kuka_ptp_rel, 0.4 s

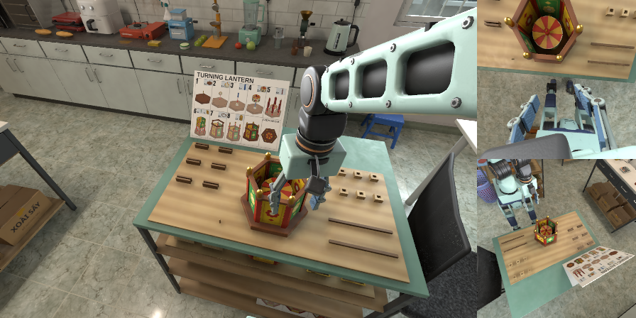R joints -24 -7 -4 129 0 57 0, 319 105 279, 1 0 -100, 35 -94 0, 80. Torso joints 401. Base. Camera -2 155 720, 68 17 -71, 25 -97 0

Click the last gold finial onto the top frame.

PTP_REL {A1 -0.14, A2 -1.79, A3 0.38, A4 1.06, A5 -0.07, A6 0.66, A7 0.56}
